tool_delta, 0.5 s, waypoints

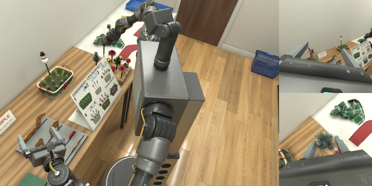R -128 1079 1516, -38 74 55, 82 0 57, 61. L -275 782 477, -61 7 79, 76 30 57, 110. Base. Camera 1295, 10 72 68, 99 -14 0

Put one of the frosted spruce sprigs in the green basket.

R568321499518483487494 L500500500 B500500500
